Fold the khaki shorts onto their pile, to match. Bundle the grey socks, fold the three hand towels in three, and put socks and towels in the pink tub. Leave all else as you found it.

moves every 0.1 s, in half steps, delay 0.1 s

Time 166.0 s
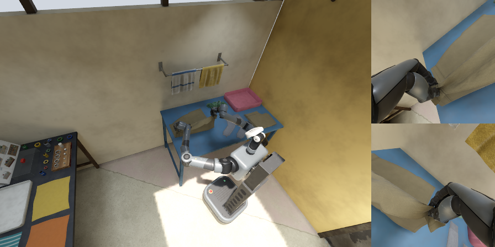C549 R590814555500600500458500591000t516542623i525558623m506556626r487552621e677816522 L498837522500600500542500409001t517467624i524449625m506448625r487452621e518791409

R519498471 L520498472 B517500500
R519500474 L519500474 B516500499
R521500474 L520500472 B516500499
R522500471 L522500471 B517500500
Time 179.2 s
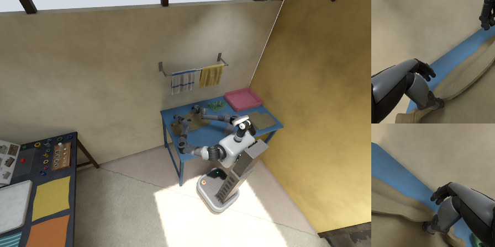C549 R545860616484594530455466582060t517509624i527585625m506585624r484585621e648820545 L496860576484594530545534417060t517492624i527415625m506415625r484415621e511813451

hold
hold
hold
R498500504 L498500504
R497500509 L494500509e502492511
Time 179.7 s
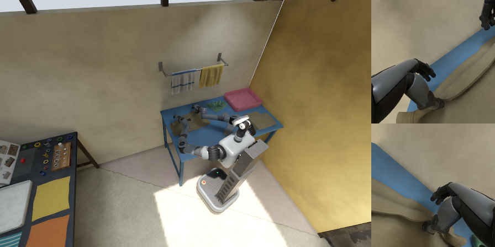C549 R545860617484594530455466582060t517509624i527585625m506585624r484585621e647819545 L496859577484594530545534417060t517492624i527415625m506415625r484415621e512813452

R494500516 L491500515e505492516
R491500520 L489500519e508494519
R490500521 L488500522
R490500521 L487500520
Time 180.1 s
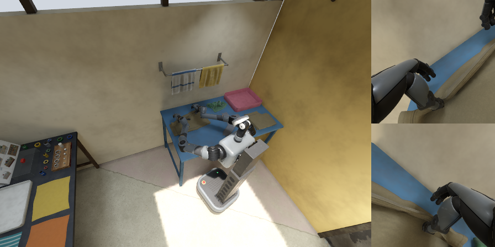C549 R544860620484594530455466582060t517509624i527585625m506585624r484585621e644818545 L494859580484594530545534417060t517492624i527415625m506415625r484415621e513812456

R490500521 L487498520
R491498523 L487500520
R491500523 L488500522
R491500523 L487500520
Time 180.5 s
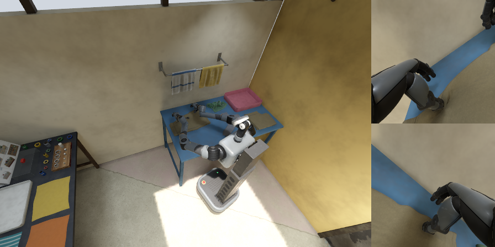C549 R541860625484594530455466582060t517509624i527585625m506585624r484585621e638816545 L491859585484594530545534417060t517492624i527415625m506415625r484415621e516811461

R490500521 L487500520
R491498520 L487500520
R490500521498500501500 L487498520
R491500523 L489500519
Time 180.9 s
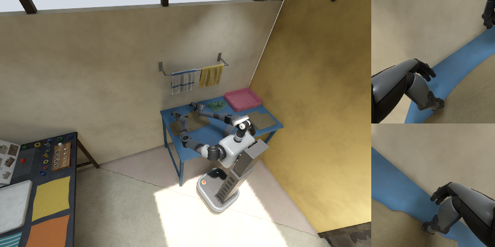C549 R539860630484594530454466582060t517509624i527585625m506585624r484585621e632814543 L488859589484594530545534417060t517492624i527415625m506415625r484415621e520810466

R494500516 L492498517
R495498510 L493500512
hold
L500498500
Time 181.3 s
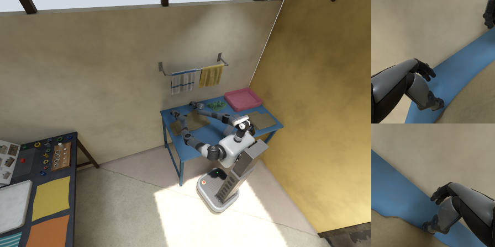C549 R537860634484594529455467583060t517509624i527585625m506585624r484585621e624810541 L486859593484594530545534417060t517492624i527415625m506415625r484415621e524808472

hold
hold
R503482493499498498500 L500482493497498499500
R504462483496496498500 L502462484496496498500
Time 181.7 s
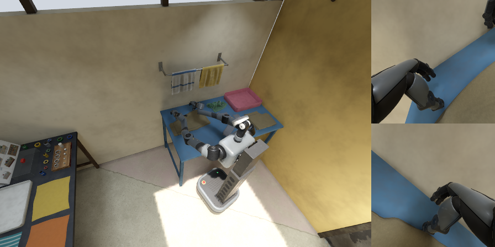C549 R537860634484594529455466583060t517509624i527585625m506585624r484585621e623810540 L486859593484594530545534417060t517492624i527415625m506415625r484415621e525808472

R503442472493494497500 L507442474492492495500
R501430461491490494500e547480529 L509434463491490494500e455464467
R499440455488486493500e540478524 L509442456493488493500
R497458454488482493500e531484515 L508460450492484491500
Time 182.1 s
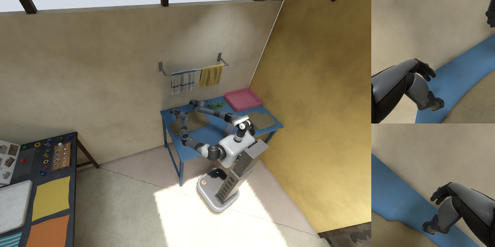C549 R538848628485596525450471582060t517509624i527585625m506585624r484585621e633809546 L487848588485596525551529419060t517492624i527415625m506415625r484415621e516803466

R489470454490478495500e520486513 L508470447492480488500
R487474454490476495500 L509474444494478487500
R481476448488474493500 L510478439495476489500
R475478447488474493500 L508480432495476489500
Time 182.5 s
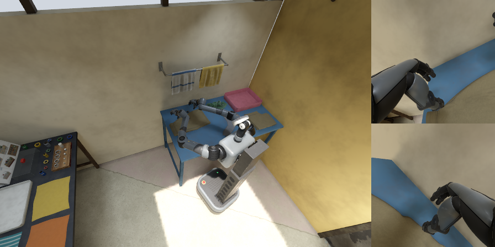C549 R536841617486598515437480575060t517509624i527585625m506585624r484585621e639805549 L489841576490598519564521426060t517492624i527415625m506415625r484415621e509800457

R468480444488474496500 L508482428494476487500
R465484442488476496500 L509486425494476487500
R461486440490476495500 L509488422494476487500e478490452
R457488437488474493500 L509490418494476487500
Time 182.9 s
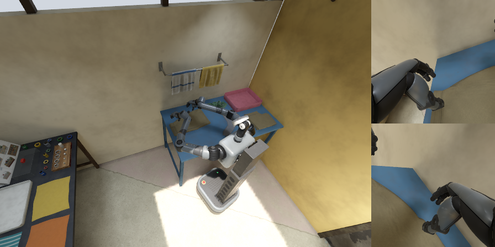C549 R530837605489599504423489562060t517509624i527585625m506585624r484585621e636802550 L491837560495599514578513438060t517492624i527415625m506415625r484415621e504800447

R452490433487474494500 L509492411494476487500
R449494436490476495500 L509494411495476489500
R456496447492482495500 L507498426496482491500
R468498461493486497500 L506500443496486493500
